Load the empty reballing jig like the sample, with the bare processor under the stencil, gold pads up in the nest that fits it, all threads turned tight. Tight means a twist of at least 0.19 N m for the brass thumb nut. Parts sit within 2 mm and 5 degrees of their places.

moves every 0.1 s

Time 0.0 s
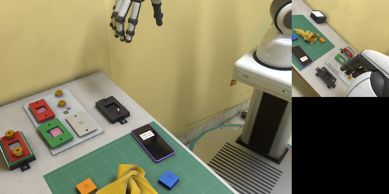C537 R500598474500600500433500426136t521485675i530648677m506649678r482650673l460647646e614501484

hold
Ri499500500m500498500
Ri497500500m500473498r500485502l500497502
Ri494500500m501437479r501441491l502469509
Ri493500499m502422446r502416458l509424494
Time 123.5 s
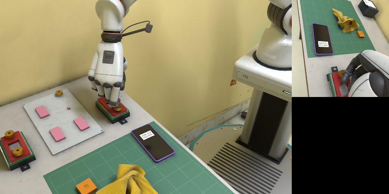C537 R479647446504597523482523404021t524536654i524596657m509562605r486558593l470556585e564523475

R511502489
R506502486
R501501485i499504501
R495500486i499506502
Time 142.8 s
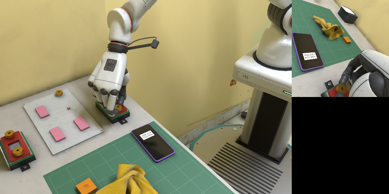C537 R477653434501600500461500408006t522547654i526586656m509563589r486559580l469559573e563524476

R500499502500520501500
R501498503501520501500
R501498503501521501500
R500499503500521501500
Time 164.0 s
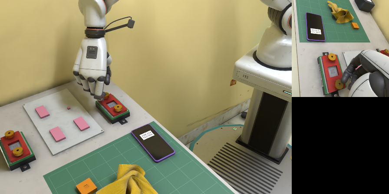C537 R464648456505597523483524404021t524537654i524597656m509562605r486557594l470555584e555532478

R492502511i498506502
R496503514
R502503515i499503502
R507503515i499501502
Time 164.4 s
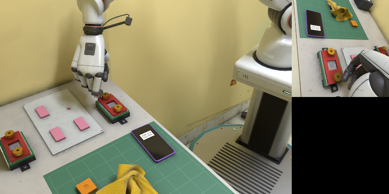C537 R463647461504597523483523404023t524537654i523601657m509562605r486557594l470555584e554534480

R512504511i499499502
R515504506i500498502
R516504500i500498501
R515504495
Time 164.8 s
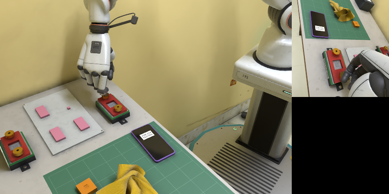C537 R468647463504597523482523404022t524537654i524597657m509562605r486557594l470555584e557530482

R511504490i500499501
R507503487
R502502485
R497502486
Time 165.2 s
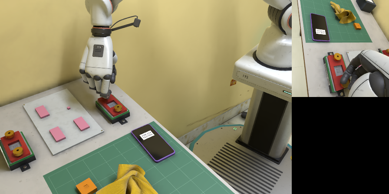C537 R469648458504597523483524404019t524537654i524593656m509562605r486557594l470555584e558529479

R491502490i499505501
R488502494i499506502
R488502500
R489502506i498506502
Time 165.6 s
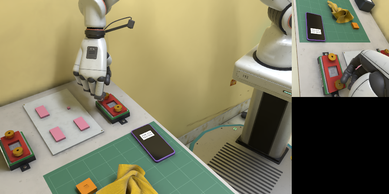C537 R464648456505597523483524404020t524537654i524595656m509562605r486557594l470555584e555533478

R492502511i498506502
R496503515
R501503516
R506503515i499501502
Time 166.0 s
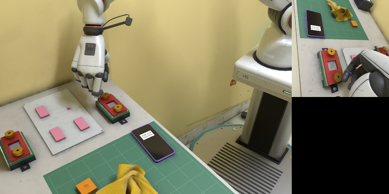C537 R463647461504597523483523404023t524537654i523601657m509562605r486557594l470555584e554534480

R511504512
R515505507i500498501
R516505501i500497501
R515505496i500497501
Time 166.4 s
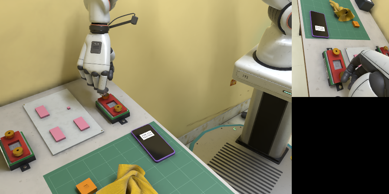C537 R468648463504597522482523404022t524537654i524597657m509562605r486557594l470555584e557530482

R512504490
R509504486
R503503485
R496502486i499504501
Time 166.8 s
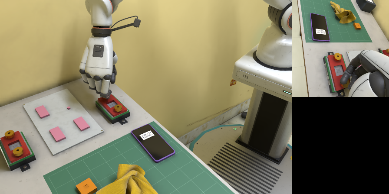C537 R469648458504597523483524404019t524537654i524592656m509562605r486557594l470555584e558529480

R491502489
R488502494i498506502
R488502500i498506502
R489502506i498507502
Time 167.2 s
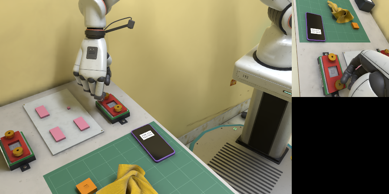C537 R464648456505597523483524404020t524537654i524595656m509562605r486557594l470555584e555533478

R492502511
R496503515i498505502
R501503516
R506504516i499501502
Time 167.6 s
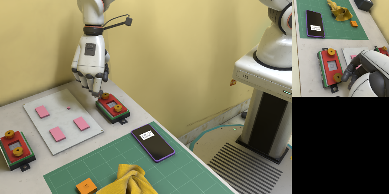C537 R463647461504597523483523404023t524537654i523601656m509562605r486557594l470555584e554534480

R511504512i499499502
R515505508
R516505501i500497501
R515505496
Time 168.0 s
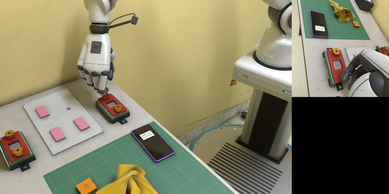C537 R468648463504597522482523404022t524537654i524597657m509562605r486557594l470555584e557530482

R511504490i500499501
R508504486i499500502
R503503484i499502502
R497502486
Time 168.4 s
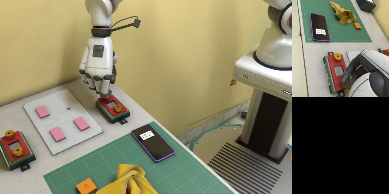C537 R469648458505597523483524404019t524537654i524592656m509561605r486557594l470555584e558529479

R492502492i498507502
R490502498
R493502501i498508502
Ri498507503
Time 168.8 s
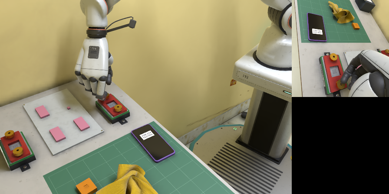C537 R466648456505597523483524404020t524537654i524594656m509562605r486557594l470555584e556532479

Ri498507503
Ri498507503
R499503499500499501500
R498501495497495501500i498507503
R499500491493490501500i498508503
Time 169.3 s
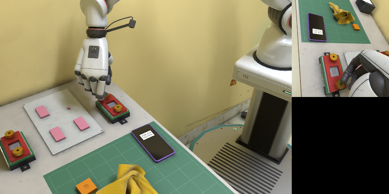C537 R466648456503598521486521403021t524537654i524597657m509562605r486557594l470555584e555532479

R500503490490488501500
R500508493488487501500i499500500
R500510497488487500500i501495498
R501511499490488499500i501494498
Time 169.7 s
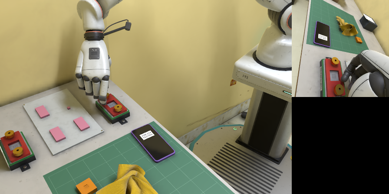C537 R465651452499600506505506400023t524537654i523601658m509562605r486557594l470555584e550538481

R501507499494493499500
hold
R501500501499500500500
Rt500501500i500497500
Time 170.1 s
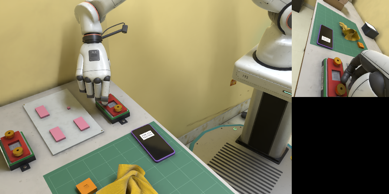C537 R465653451500600500512500401021t524537654i524597657m509562605r486557594l470555584e548542483

Rt501504500i501495500
R502499500i501495500
Ri501495500
Rt500502500i500495500
